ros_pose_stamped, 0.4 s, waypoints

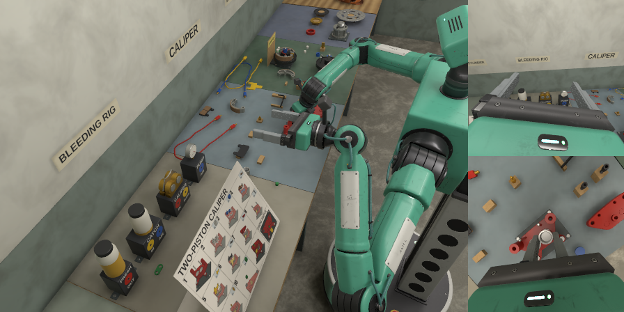R 566 -86 88, 34 -14 -93, -38 -93 0, 29. L 444 438 499, 99 9 -7, 7 -97 -22, 110. Base. Camera 123 1072 1099, 40 -58 -71, -86 -51 -6
right_pose: {position: {x: 0.5659, y: -0.0858, z: 0.0879}, orientation: {x: 0.964, y: -0.188, z: 0.184, w: 0.037}}
right_gripper: {position: 0.0289}
left_pose: {position: {x: 0.4438, y: 0.4381, z: 0.4990}, orientation: {x: -0.730, y: 0.049, z: -0.673, w: 0.104}}
left_gripper: {position: 0.1100}
base: {forward: 0.0000, left: 0.0000, turn_left: 0.000}

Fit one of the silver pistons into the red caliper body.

right_pose: {position: {x: 0.5666, y: -0.0853, z: 0.0779}, orientation: {x: 0.963, y: -0.189, z: 0.189, w: 0.035}}
right_gripper: {position: 0.0014}
left_pose: {position: {x: 0.4442, y: 0.4384, z: 0.4988}, orientation: {x: -0.730, y: 0.049, z: -0.674, w: 0.104}}
base: {forward: -0.0006, left: -0.0005, turn_left: -0.001}
